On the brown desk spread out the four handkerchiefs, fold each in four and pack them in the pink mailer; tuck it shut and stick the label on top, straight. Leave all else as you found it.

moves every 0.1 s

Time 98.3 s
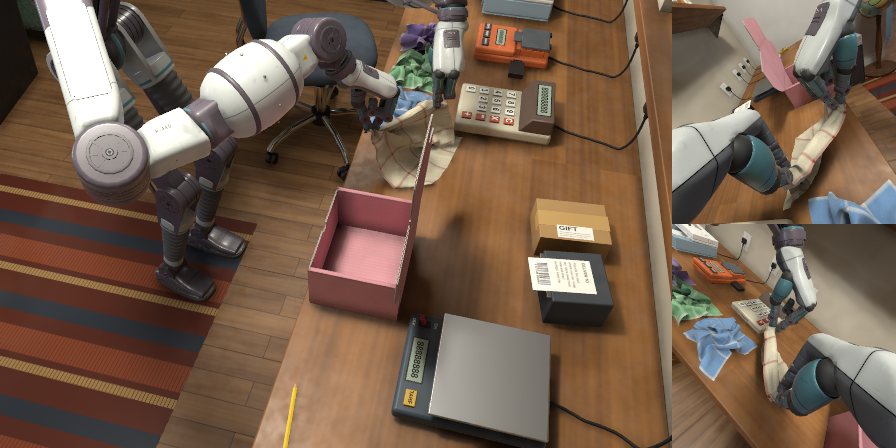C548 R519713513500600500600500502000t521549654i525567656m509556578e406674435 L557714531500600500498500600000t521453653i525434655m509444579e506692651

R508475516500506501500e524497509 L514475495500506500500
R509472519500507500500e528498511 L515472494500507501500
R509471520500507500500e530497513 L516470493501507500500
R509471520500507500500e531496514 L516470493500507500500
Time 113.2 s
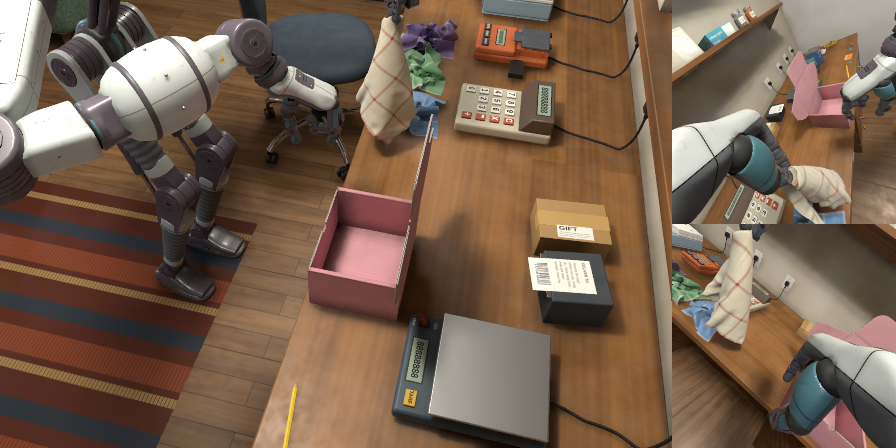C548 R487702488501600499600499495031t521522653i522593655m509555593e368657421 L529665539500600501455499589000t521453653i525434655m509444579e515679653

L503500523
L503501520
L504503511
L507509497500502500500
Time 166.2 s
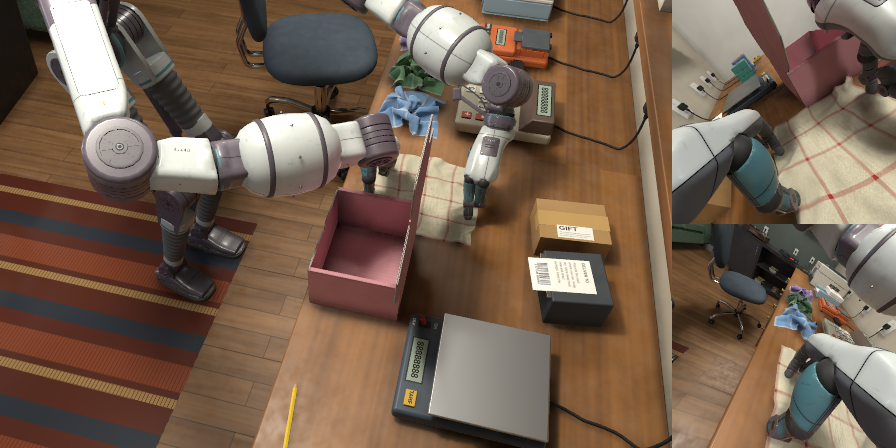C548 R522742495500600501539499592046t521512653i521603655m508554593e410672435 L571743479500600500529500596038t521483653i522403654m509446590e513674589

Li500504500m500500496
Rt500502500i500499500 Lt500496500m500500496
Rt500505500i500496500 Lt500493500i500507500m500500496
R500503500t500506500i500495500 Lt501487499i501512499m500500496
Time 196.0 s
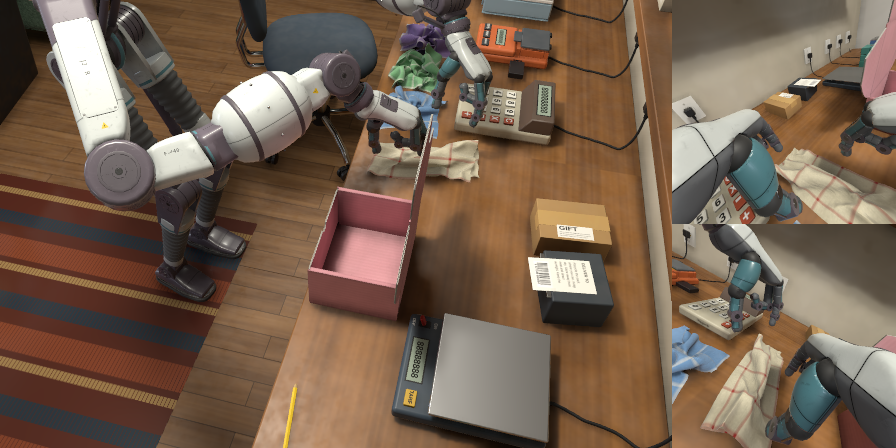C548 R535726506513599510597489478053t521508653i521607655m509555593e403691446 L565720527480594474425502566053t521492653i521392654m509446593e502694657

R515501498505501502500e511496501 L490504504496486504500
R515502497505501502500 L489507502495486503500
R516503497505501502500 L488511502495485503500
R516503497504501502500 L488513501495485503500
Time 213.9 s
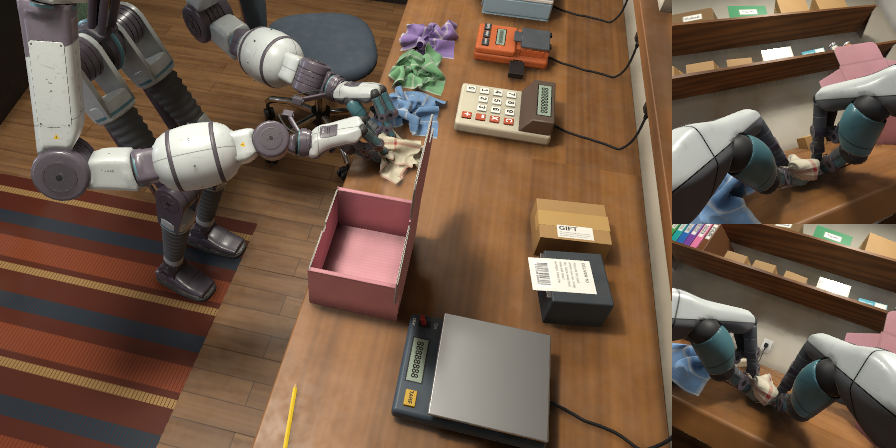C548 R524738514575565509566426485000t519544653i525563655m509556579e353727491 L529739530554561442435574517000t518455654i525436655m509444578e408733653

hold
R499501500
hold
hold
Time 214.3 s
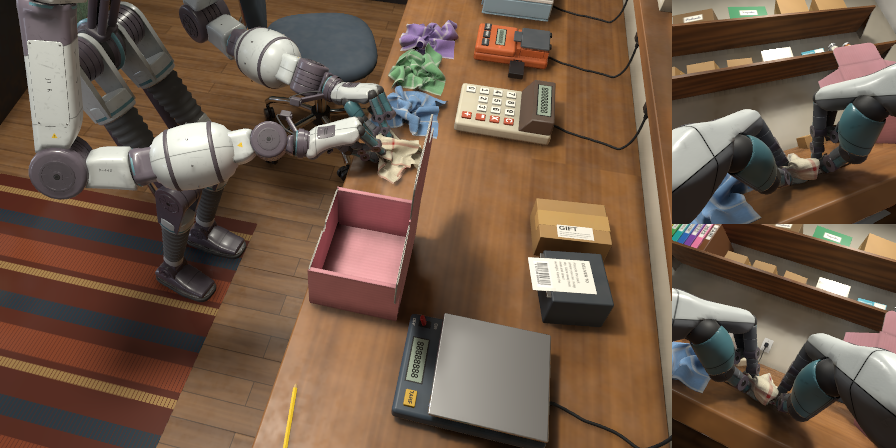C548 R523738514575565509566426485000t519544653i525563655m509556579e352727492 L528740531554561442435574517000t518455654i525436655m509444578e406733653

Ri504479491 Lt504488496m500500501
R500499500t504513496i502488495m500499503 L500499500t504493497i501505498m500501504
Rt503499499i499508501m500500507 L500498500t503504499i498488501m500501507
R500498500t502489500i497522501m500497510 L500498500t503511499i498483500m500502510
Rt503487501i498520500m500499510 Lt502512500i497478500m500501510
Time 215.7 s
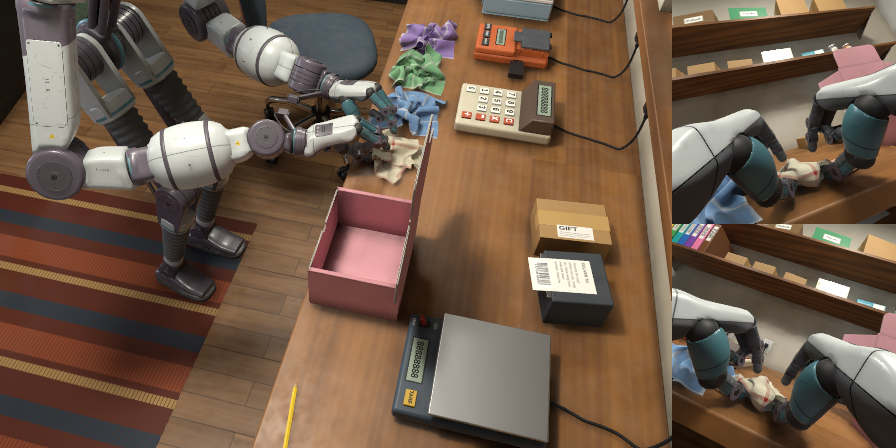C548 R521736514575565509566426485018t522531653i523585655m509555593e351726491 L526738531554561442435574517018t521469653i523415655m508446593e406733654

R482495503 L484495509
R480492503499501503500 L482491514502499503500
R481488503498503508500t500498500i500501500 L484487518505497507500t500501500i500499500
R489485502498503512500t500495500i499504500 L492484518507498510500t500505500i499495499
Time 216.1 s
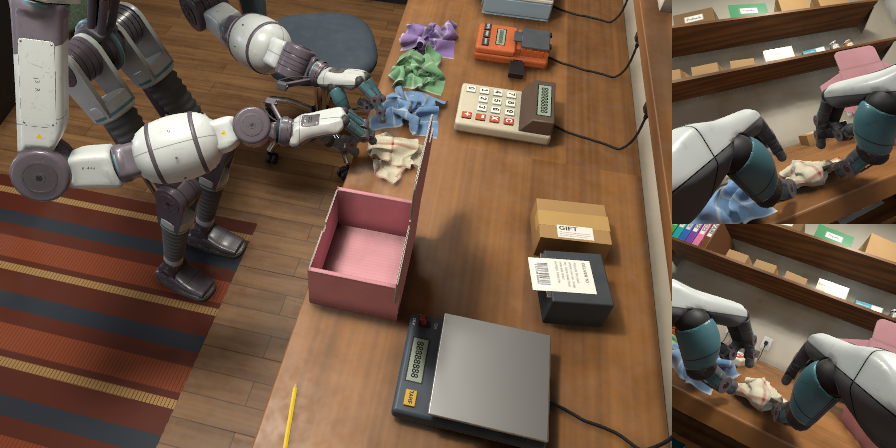C548 R513733516571570506570431484020t522530653i523586655m509555593e345723487 L519734538552567446430569519019t521470653i523414655m508446593e405730664

R496485501499503514500t500494500i499506500e521482455 L500484515509501511500t500506500i499494499e558486545
R502485499499502515500e531483458 L506483512511504511500i499495500e571483541
R503486500499502516500e536486466 L508483511512505511500e574479534
R505485501499502517500 L510482509512506511500
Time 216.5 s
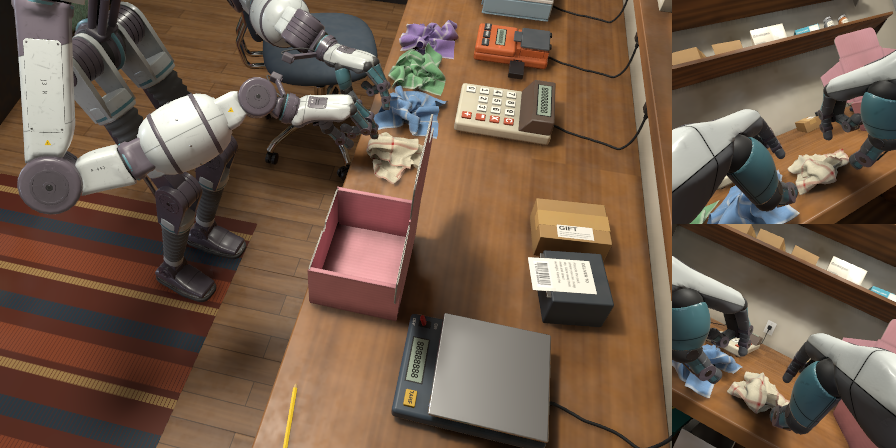C548 R513727516554584504583447482027t521525653i522591655m509555593e356717471 L521728543538581456422554532027t521475653i522408655m508446593e431724680

R506485501499502517500 L512481508512506511500
R507486501500502515500 L514483505511505511500
R507489501500502513500 L515485503509504509500
R505492500500501510500 L512489501506503507500
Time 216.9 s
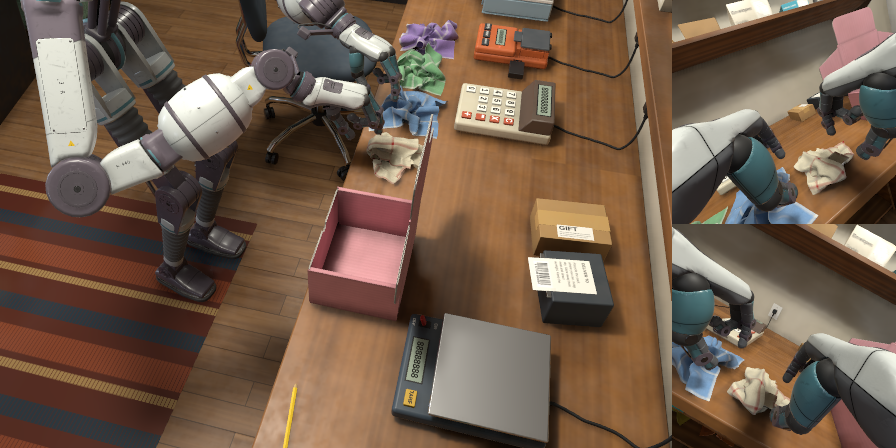C548 R514722517536593502591465479028t521525653i522592655m509555593e372715466 L526722546524591466419538544027t521475653i522408655m508446593e456715683

R503494500499500506500 L508492501504503504500
R501497500500500503500 L504496500
hold
R500500500
L500499500
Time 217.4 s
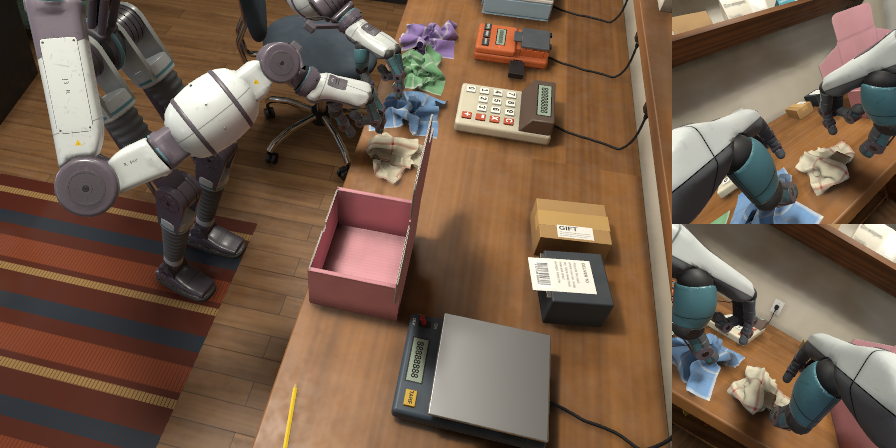C548 R515721516532595502593469479028t521525653i522592655m509555593e377714465 L527720546521592468419535547027t521475653i522408655m508446593e462713683

hold
hold
R501500498500499500500 L502500499501501501500
R501500495500496501500 L504499497501503502500
R502501489500493502500 L507497494502506503500
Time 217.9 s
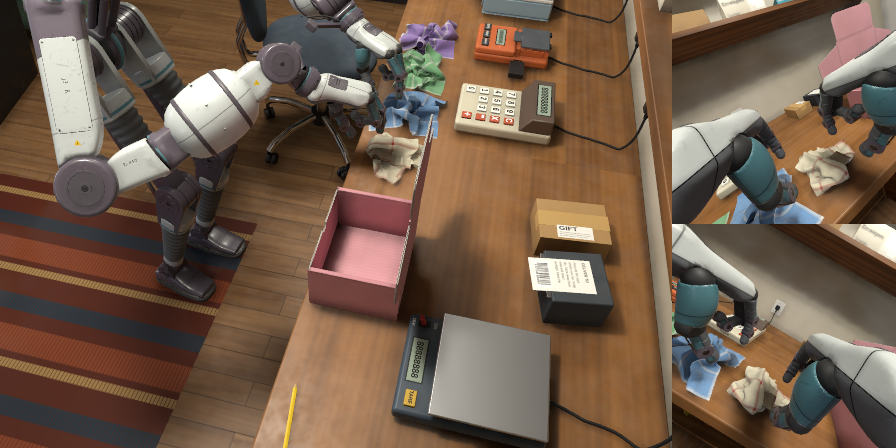C548 R515721516532595503593469482028t521525653i522592655m509555593e377713463 L528720546519593468419533549027t521475653i522408655m508446593e464712682

R503501485500489502500 L509497491503509504500
R503501482501486502500e498470464 L512497487504512505500
R503501480501484503500 L514498485504514506500
R504502479502484503500 L515498484504514507500
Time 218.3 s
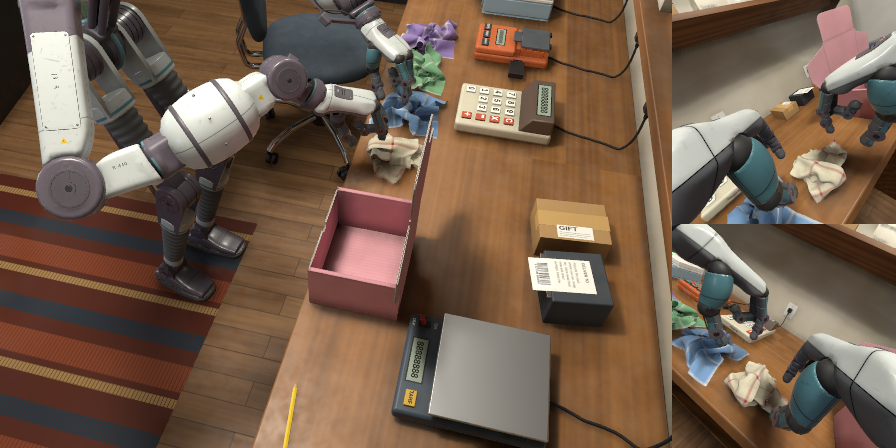C548 R516722509527596508596473500028t522525653i522592655m509555593e377702450 L532719541508595471427525563027t521475653i522408655m508446593e477705680

R505502480502483503500 L516498483504514507500e539478487
R505502482502483504500 L516499481505514506500e536480483
R505501482501484504500 L516500479505514505500e532483478
R505503484501484504500 L516504477504514505500e529487473
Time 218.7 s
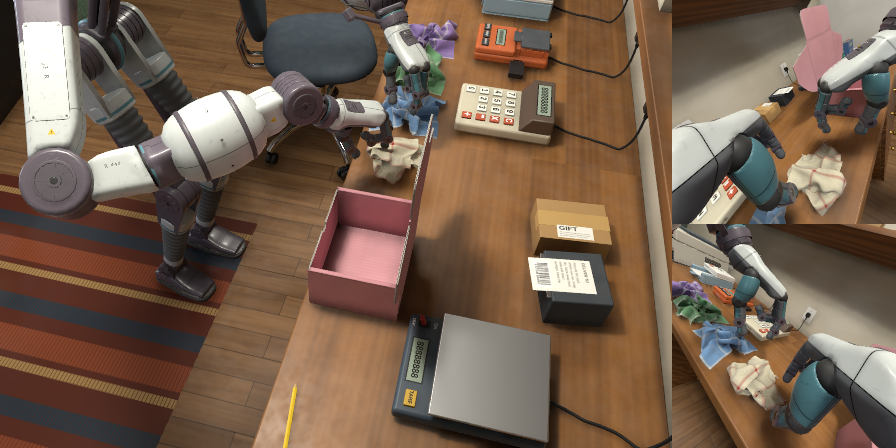C548 R518723502520597514595477522028t522525653i522592655m509555593e379688438 L537719533495598478439515578027t521475653i522408655m508446593e492697673

R506505484501483504500 L516506475504513505500
R507506485500483505500 L516508473504513505500
R507505486500484504500 L516509472504512505500
R506507489501486504500 L515511473504511504500
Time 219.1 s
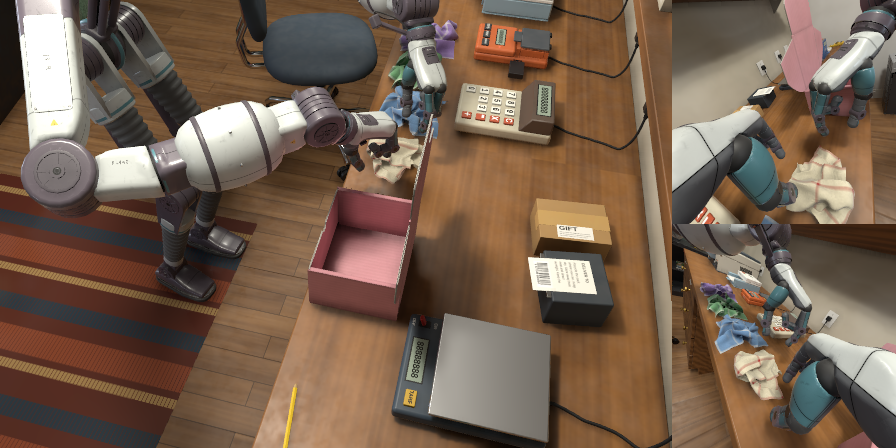C548 R520725496510598518588483544028t522525653i522592655m509555593e386680433 L543723522485598487455505589027t521475653i522408655m508446593e503694658

R505506491501488504500 L512511476503510503500
R504504494500491502500 L509508482502507502500
R502502497500494501500 L506504489501504502500
R501500499 L502501496
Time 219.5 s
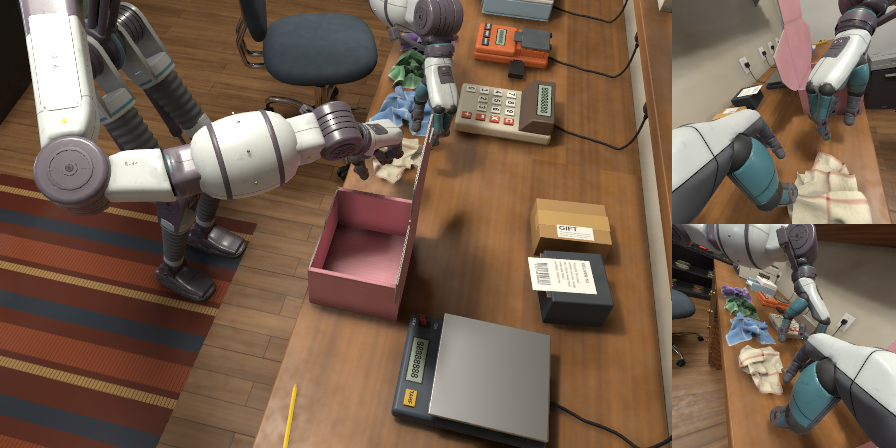C548 R521727493504598519581486556028t522525653i522592655m509555593e391679434 L547726514480598493465500594027t521475653i522408655m508446593e507692647

L500500499
hold
hold
R500501500499501500500t500504500i500498500 L501499502t500501500i500499500
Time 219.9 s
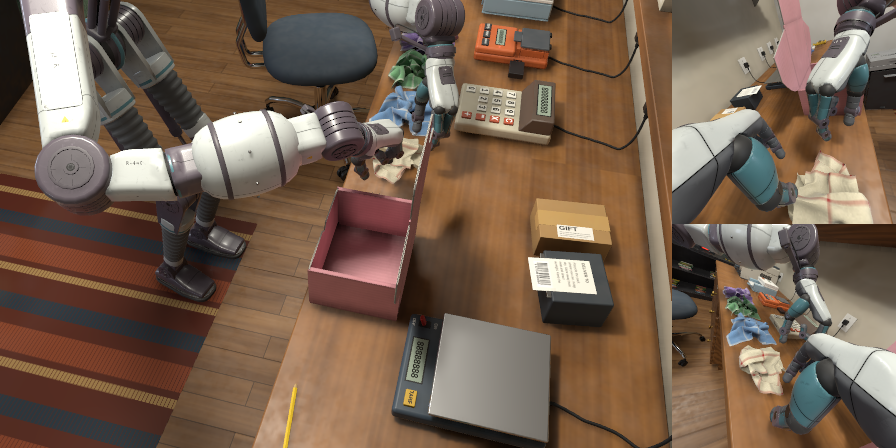C548 R521727493504598519581486557028t522525653i522592655m509555593e391679434 L547726514480598492465500594027t521475653i522408655m508446593e507692646

R500501500499504501500t500505500i501495500 L502498504t500502500
R500500501499508501500t500507499i500495499 L504496507
R501500502499511501500t500501500i500499500 L506494510499499500500
R501500503498514501500t500501500i500499500 L507492513498499500500
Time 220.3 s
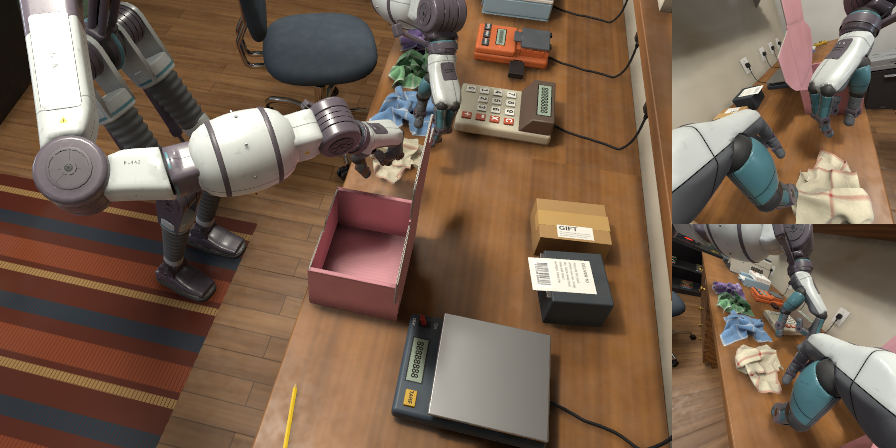C548 R521728494504598518587488548019t522531653i522587654m509555593e390679434 L549725516480598492465500594029t521477653i522408655m508446593e507691649

R502500503497516501500t500507499i501493499m500500498 L508492514498499501500
R502500503497516501500t500499500i500499500m500500501 L509492514498499501500
R503501503498516501500m500500501 L508492514498499501500
R502502503498517501500 L508493514498499501500
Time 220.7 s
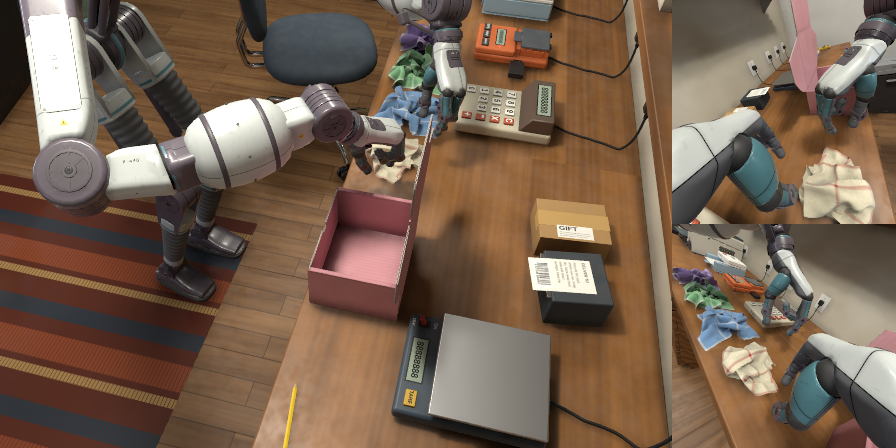C548 R522728494506599513596491527018t522531653i523586654m509555593e389682435 L552721522479597489463503593030t521477653i522408655m508446593e507690654

R502501504497517500500 L507493513498499501500
R502501504497516501500e503511509 L506493512498499501500
R503501504497516501500e506511510 L507493512497499500500
R504501502497517501500 L507494512497499500500
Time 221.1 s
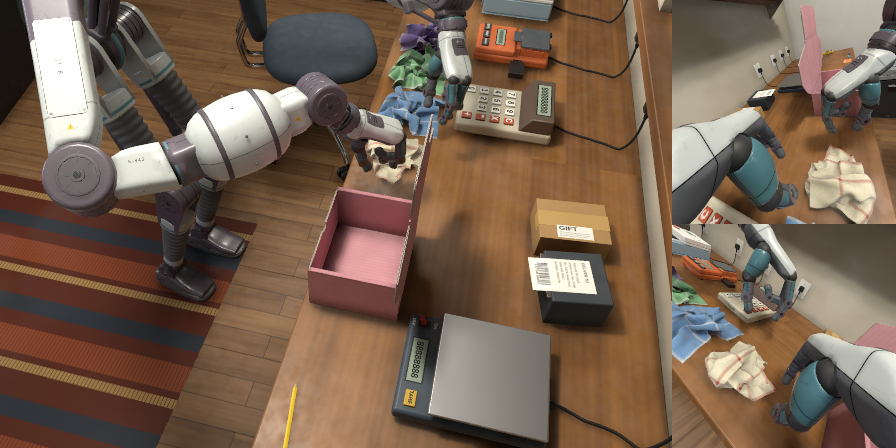C548 R523728495507599509600493503020t522530653i523586655m509555593e390687439 L555718527478596485462506592030t521477653i522408655m508446593e506689659

R503502504498517501500 L505496512498498501500
R504502504498516502500 L505495511497498502500
R504502504498516503500 L506496511496498502500
R505502504498517503500 L506497511496498502500
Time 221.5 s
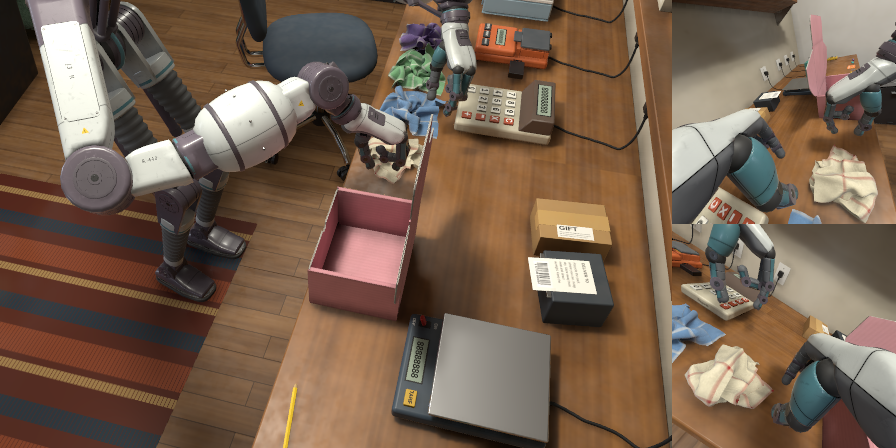C548 R525729496506600505598495479020t522530653i523586655m509555593e394693445 L558716532477595480459509591030t521477653i522408655m508446593e505689663

R505503504498517503500 L506497511496498502500
R505503504498516503500 L505497510497498502500
R504504504498516503500 L505497510497497502500
R504505504499517503500e518510517 L505496510496497502500
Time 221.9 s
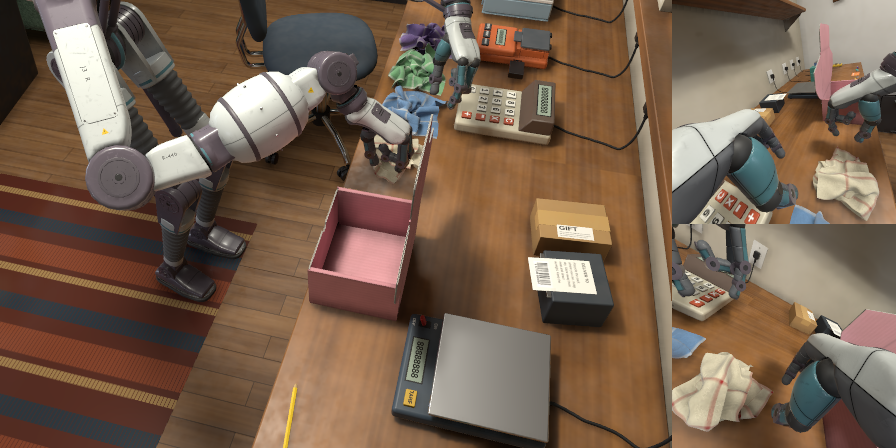C548 R527730498503600503590498456020t522530653i523586655m509555593e401699453 L560715536475593474456512589030t521477653i522408655m508446593e503689667

R504506504499517503500 L504497510496498503500
R504506503498516503500 L504497509496498502500
R503508502498516503500 L504496508496498502500
R502509502499514502500 L502497508497498502500
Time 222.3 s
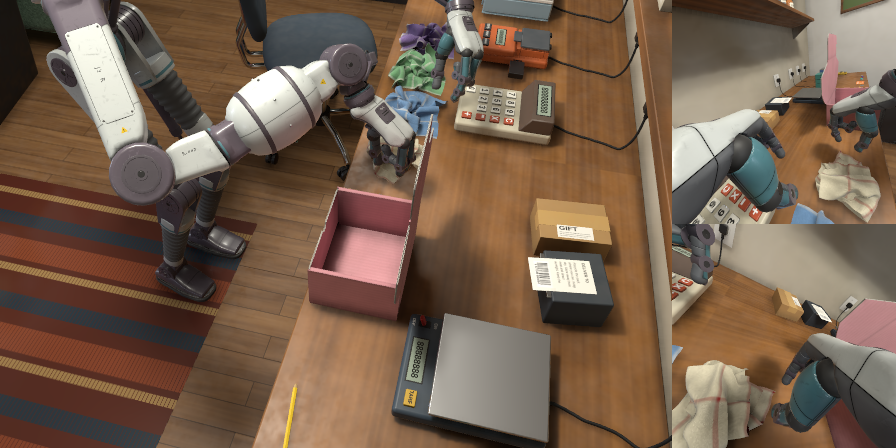C548 R528732498500600502576501435020t522530653i523586655m509555593e408703460 L562713540473591468452516586030t521477653i522408655m508446593e501690671

R501509502499511502500 L502497507498498502500
R500511501499506502500 L501497504
R500512500499502501500 L500498502499500500500
R500509499
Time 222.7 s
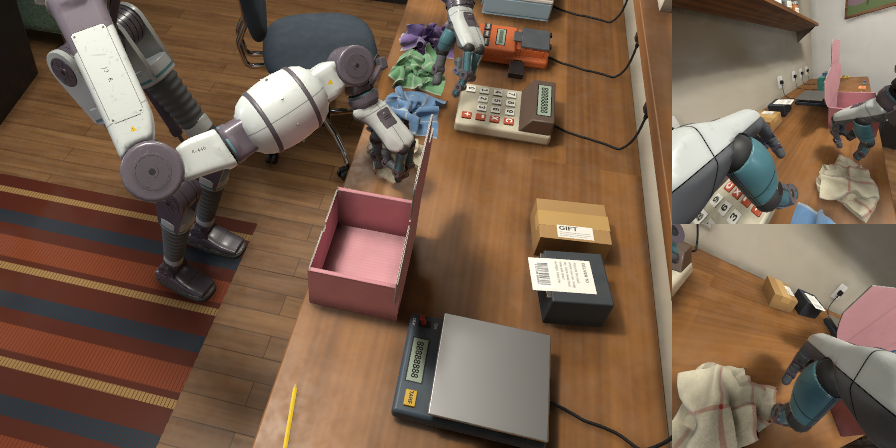C548 R529737499498600501569502427020t522530653i523586655m509555593e410706465 L562712542472590466451517585030t521477653i522408655m508446593e500690673

L500500500
hold
hold
R502500501500498500500
R504500501500495500500
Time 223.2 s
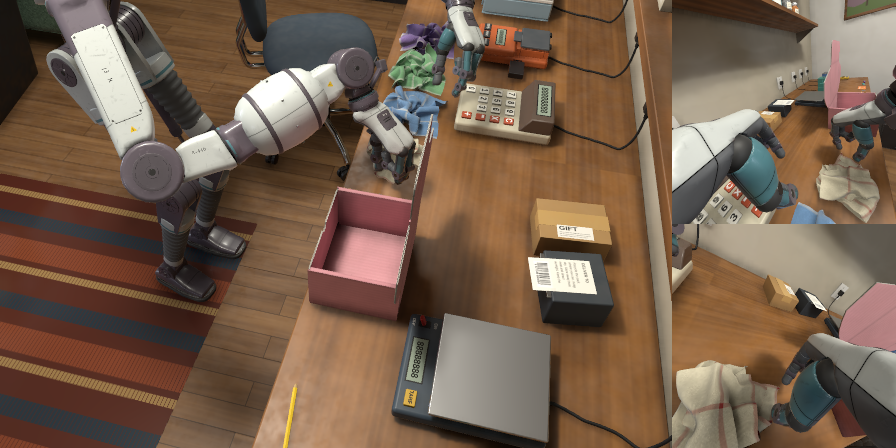C548 R529738499498600501569502428020t522530653i523586655m509555593e410706465 L562712542472589465451517585030t521477653i522408655m508446593e500690673

R506501501500492500500e499494492
R506502501500490499500e498493490
R504504500501491499500
R501506500501493500500
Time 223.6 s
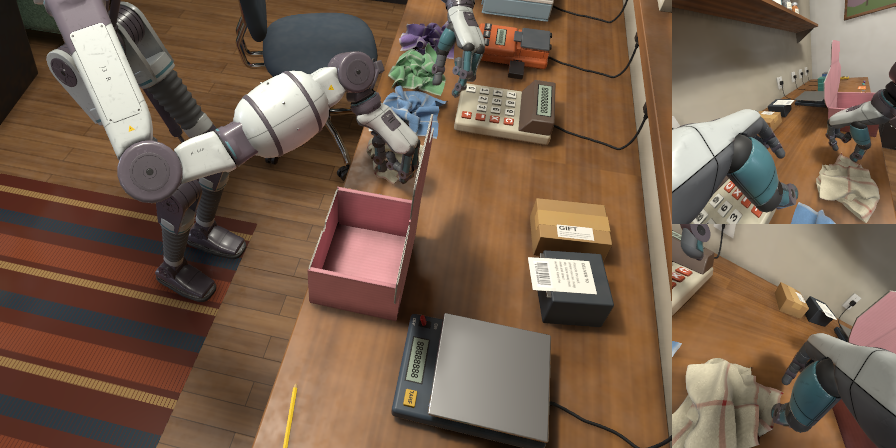C548 R531739499499600500578501437020t522530653i523586655m509555593e409703462 L562712542472589465451517585030t521477653i522408655m508446593e500690673

R500507500
R500507500
R500505500
hold
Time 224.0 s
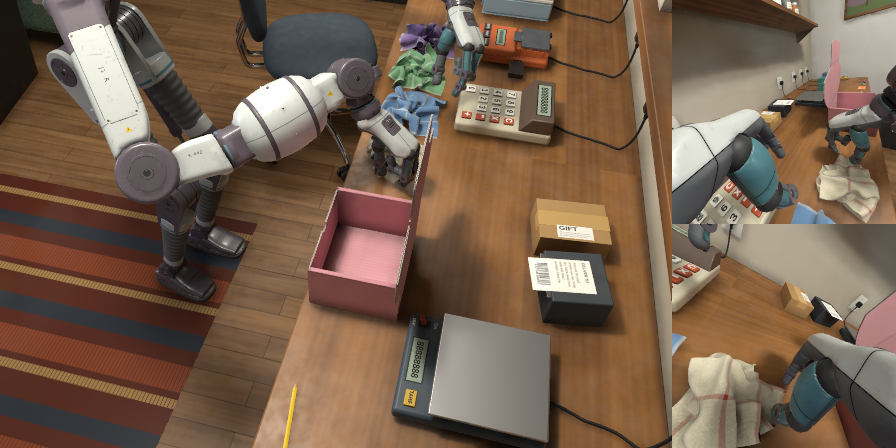C548 R531741499499600501580502440020t522530653i523586655m509555593e408704461 L562712542472589465451517585030t521477653i522408655m508446593e500690673

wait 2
Rt500499500i500501500
R500501500
R500503500
R500503500
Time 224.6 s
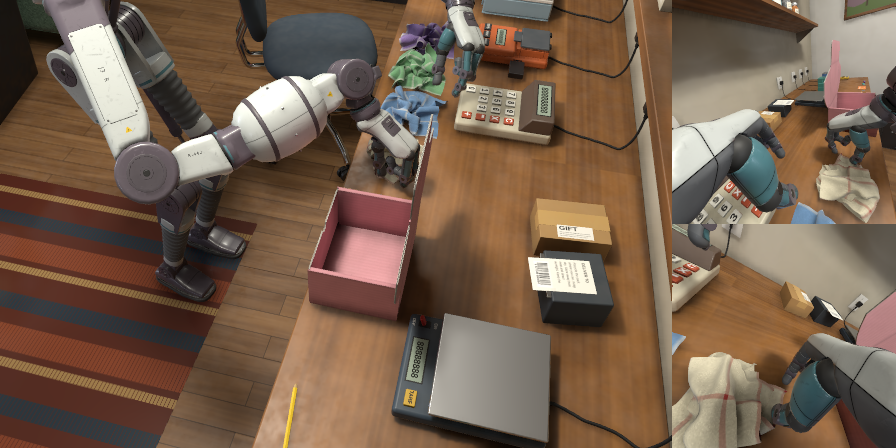C548 R531742499499600501580502440021t521529653i523587655m509555593e408704462 L562712542472589465451517585030t521477653i522408655m508446593e500690673

R500503500
hold
L500500500
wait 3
R499502501499500499500t500499500i499502500
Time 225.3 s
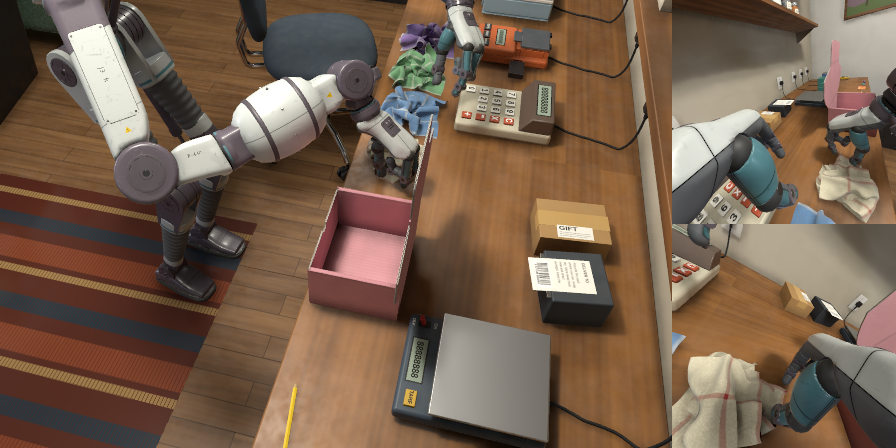C548 R531742499499600501580501440021t521529653i523587654m509555593e408704462 L562712542472589465451517585030t521477653i522408655m508446593e500690673

R499503501498500498500
R499502500498499498500i499502501
R500502500t500499500
R500502500500500499500
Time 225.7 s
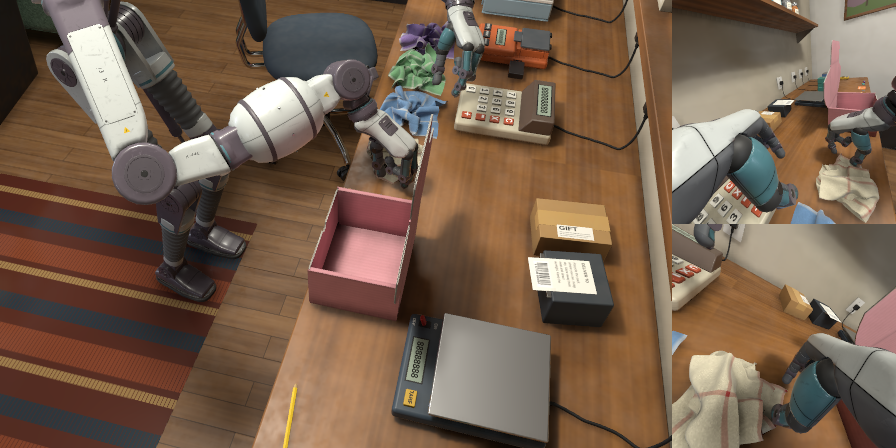C548 R531742500502600499580498440023t522529653i522590655m509555593e407704462 L562712542472589465451517585030t521477653i522408655m508446593e500690673

Ri500499499
R500503499
Rt500498501
hold
R500503500499500500500
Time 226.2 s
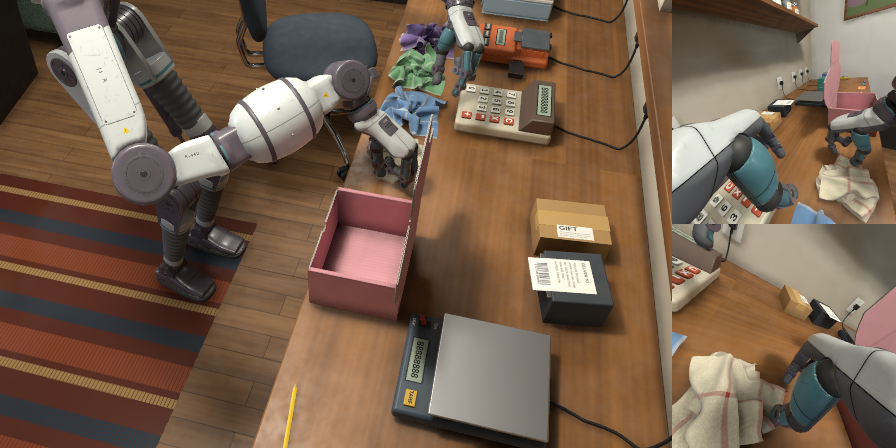C548 R531742500502600499580498440023t521528653i522588654m509555593e407705462 L562712542472589465451517585030t521477653i522408655m508446593e500690673

R500503500
hold
R500503499t500503500i500498500
Rt500505500i500496500
R500502499
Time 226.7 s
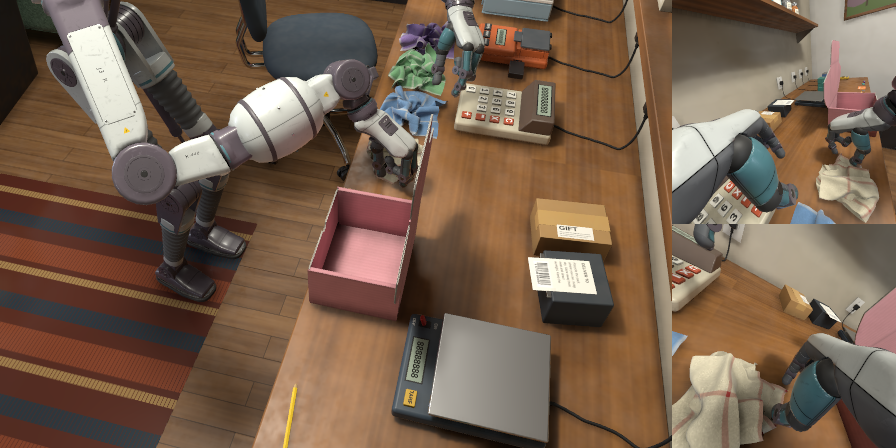C548 R531742500502600499580498440020t521530654i522586654m509555593e407705462 L562712542472589465451517585030t521477653i522408655m508446593e500690673

Rt500506500i500496501
Rt500506500i500496501
Rt500506500i501495500
Rt500507499i501493499
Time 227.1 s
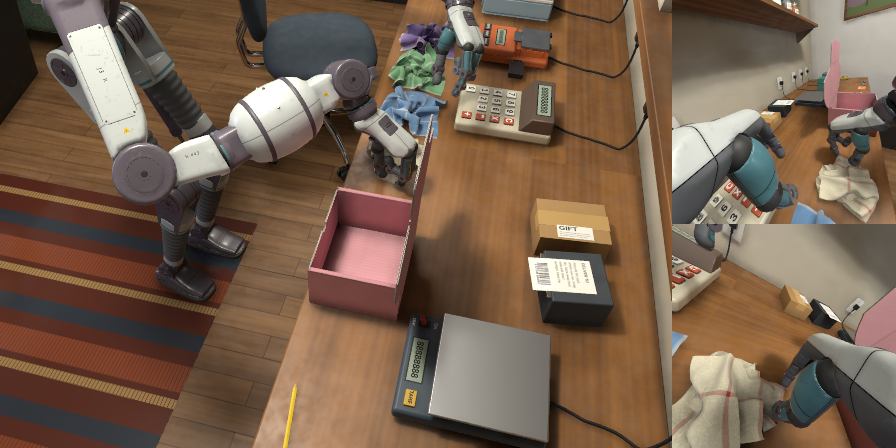C548 R531742500502600499580498440013t521534654i523581655m509555593e407705462 L562712542472589465451518585030t521477653i522408655m508446593e500690673

Rt500507499i501493499
Rt500507499
Ri500496501
Rt500505500
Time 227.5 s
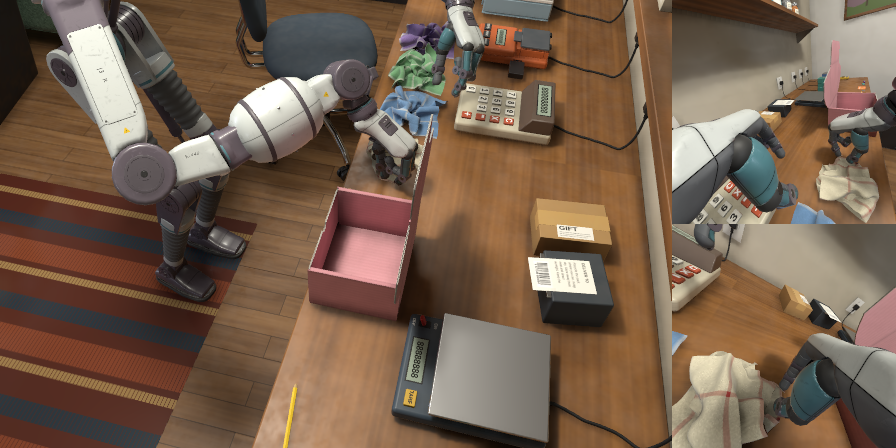C548 R531742500502600499580498440005t521539653i524574655m509555593e407705462 L562712542472589465451517585030t521477653i522408655m508446593e500690673

Rt500505500i500495500
Rt500505500i501493500
Rt500506500i501493500
Rt500507499i501493499
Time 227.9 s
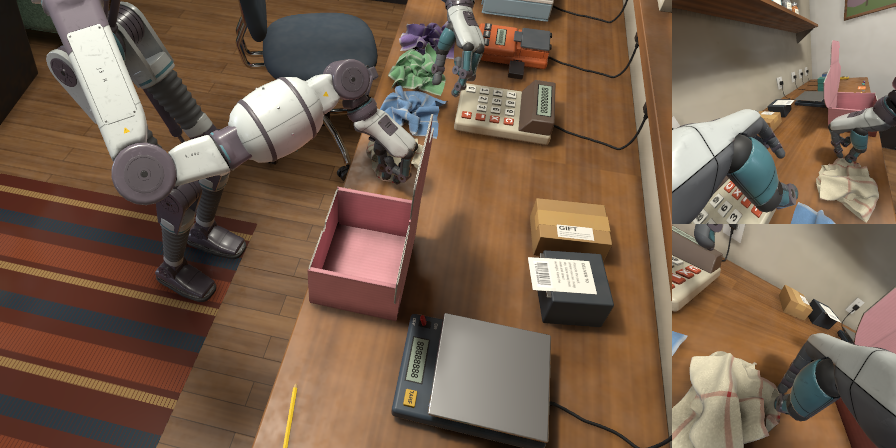C548 R531742500502600499580498440000t521544654i525567656m509555593e407705462 L562712542472589465451518585030t521477653i522408655m508446593e500690673

Rt500507499i501493498
Rt500506500
hold
R501503499t500507499
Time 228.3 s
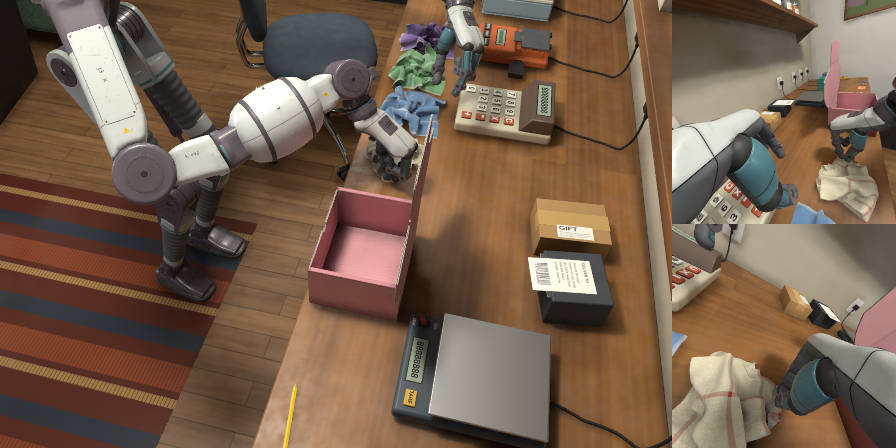C548 R531742500502600499580498440000t521547655i525564655m509555593e407705462 L562712542472589465451518585030t521477653i522408655m508446593e500690673

Rt500505498i500501500
Rt501511496i501494498m500500498
R500502499t502516495i502487496m500499496
Rt502518494i503483494
R500502499m500500496
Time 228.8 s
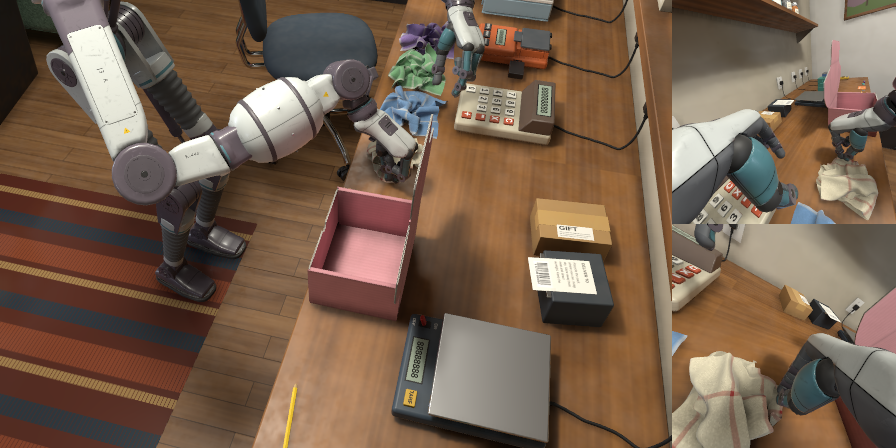C548 R531742500502600499580497440000t520551653i525565655m509554589e407705462 L562712542472589465451517585030t521477653i522408655m508446593e500690673

Rt503519493i503483493m500500496
Rm500500496
Rm500500496
Rt503518494m500500496
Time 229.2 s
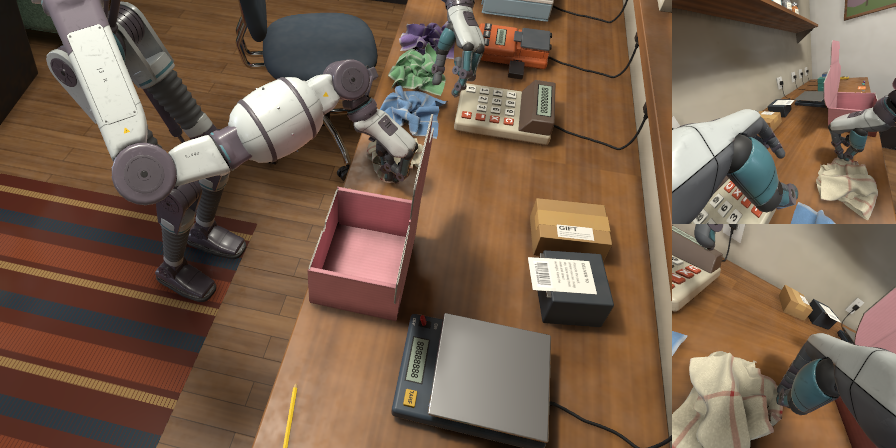C548 R531742500502600499580497440000t520551653i525565655m509554584e407705462 L562712542472589465451518585030t521477653i522408655m508446593e500690673

R500503499m500500496
Rm500500497
Rm500501497
R501502499
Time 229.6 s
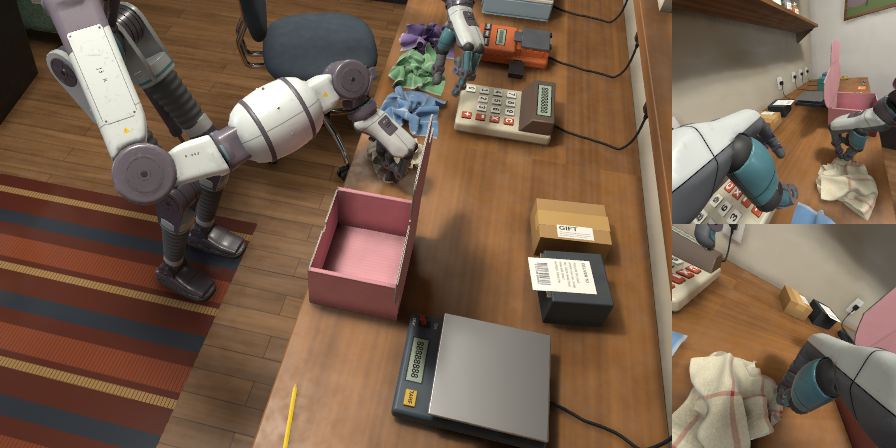C548 R531742500502600499580497440000t520551653i525565655m509555580e407705462 L562712542472589465451518585030t521477653i522408655m508446593e500690673

Rm500501499
hold
R500503499
hold
R500502499
hold
hold
hold
R500503499
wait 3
R500499499
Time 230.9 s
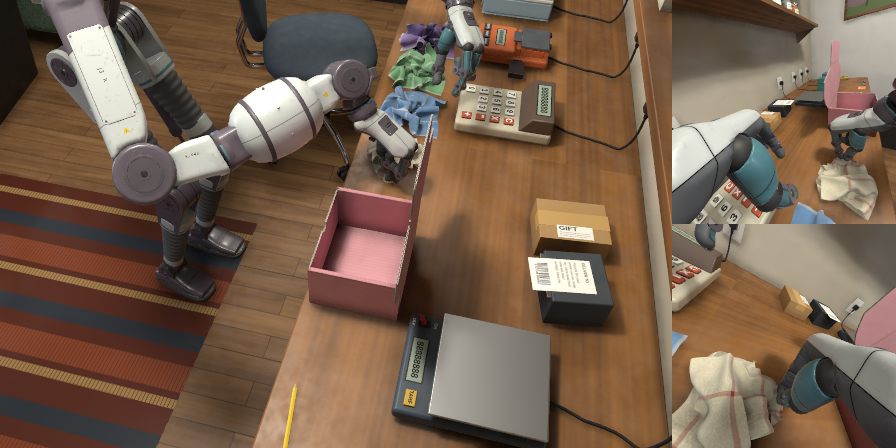C548 R531742500502600499580497440000t520552653i525565655m509555579e407705462 L562712542472589465451517585030t521477653i522408655m508446593e500690673

R500496498500499500500
R501491497500498500500
R500488497500498501500
R500488498500498501500
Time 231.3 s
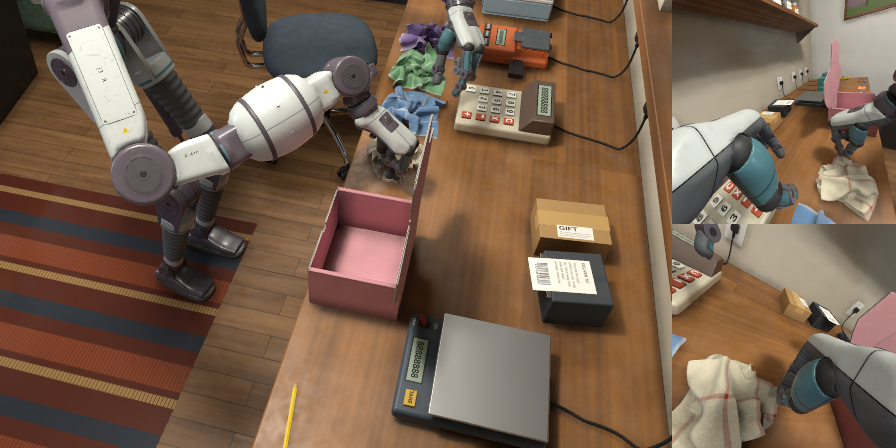C548 R531738499502600499581498442000t520552653i525565655m509555579e407704460 L562712542472589465451517585030t521477653i522408655m508446593e500690673

R500492499
R500496499
Rt503512496i502488496
Rm500500501
Rt503511496i502488496m500500502
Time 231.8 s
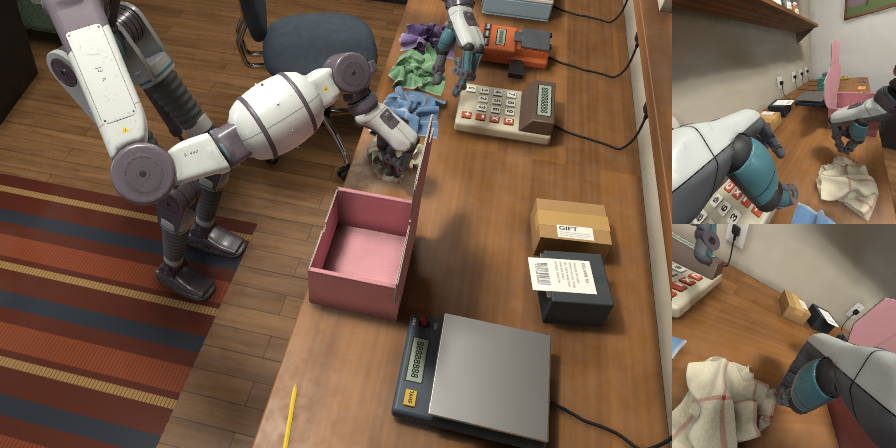C548 R531736498501600499582498443000t520551653i525565655m509555580e407703460 L562712542472589465451517585030t521477653i522408655m508446593e500690673

Rt502506498i501493498m500501499
Rt502502499i501498499m500500501
Rt502502499m500499505
Rt501501499i500501500m500498508
Rt501502499m500499508
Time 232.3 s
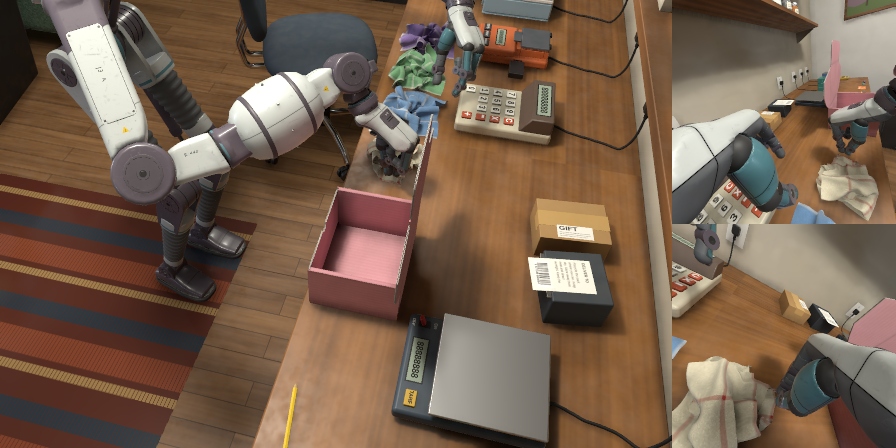C548 R531736498501600499582498443000t520548654i526563655m509554585e407703460 L562712542472589465451517585030t521477653i522408655m508446593e500690673

Ri500503501m500500506
Ri500502501m500500504
Rt501504499i500501500
Rt501505499i501497499m500500499
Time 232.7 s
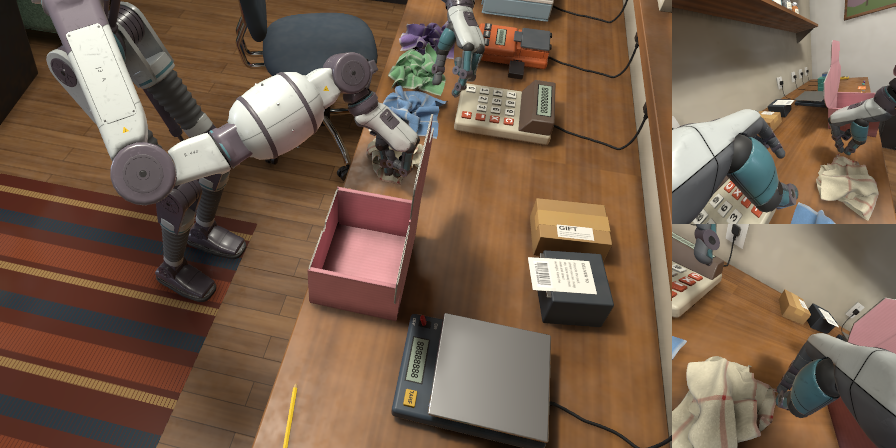C548 R531736498501600499582498443000t520549653i526566655m509554591e407703460 L562712542472589465451517585030t521477653i522408655m508446593e500690673

R499499500500499500500t501501499i500501500m500500499 L499501499501501500500t500503500i499496500
R499498499500498499500t500488500i498513501m500500501 L498501497501502499500
R498496498501497499500t500475501i497524501m500500503 L496502493502504497500
R496494498501496498500t500475500i496526499 L493503488504507496500i500499500
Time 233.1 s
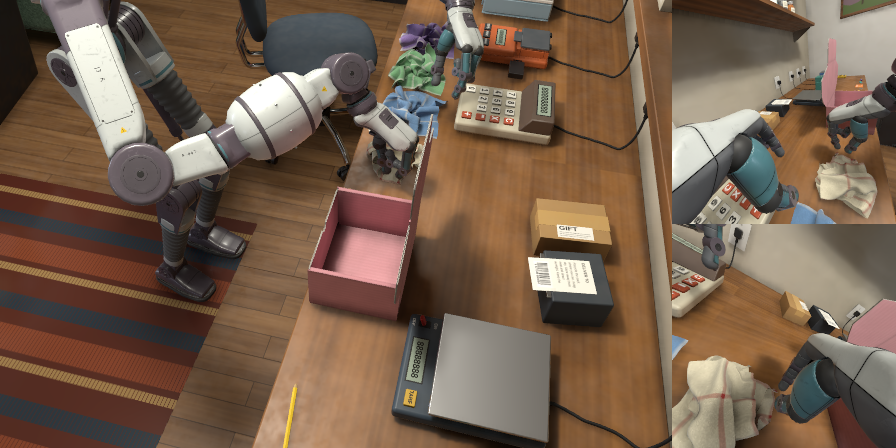C548 R531736498502600499583498445008t521538653i524578656m509554592e406702459 L561712540472591468454517587034t521479653i521404655m508446593e501689672

R495492497501494497500i498516499 L491505484505510494500
R493491496501493496500i499506499 L489507482506512493500
R491490497501493496500 L487508482507513493500
R490489498501492496500 L487507482507513493500
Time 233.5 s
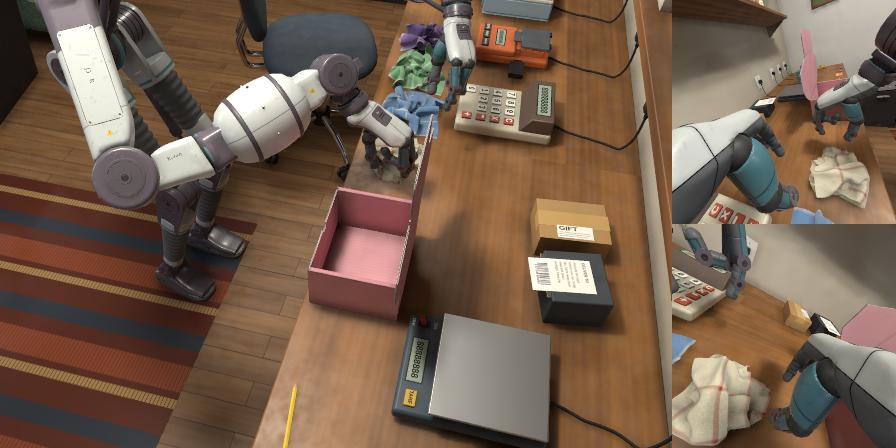C548 R528732497507600500588494453031t521522653i522594655m509554593e400700454 L557715534477595480470513595034t521480653i521404655m508446593e505689664

R489489498502492496500t501500501e482490483 L488508483507513493500
R489489497502492496500 L487510483506513493500
R487488498503490495500 L485510484505512493500
R484487499504488494500t500501500 L483511483504511494500
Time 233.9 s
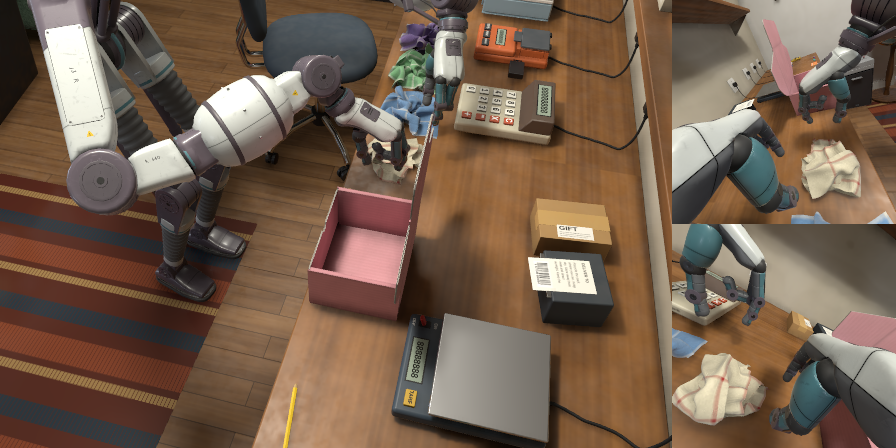C548 R523727497513599504593489464031t521522654i522594655m509554593e392696447 L551720527485598492490507599034t521480653i521404655m508446593e508688656

R481486499504486493500 L482511483503511494500
R480485499504486492500 L482513484503512494500
R480486499505486492500 L483514485502512493500
R481488499505486493500 L486514488502511493500
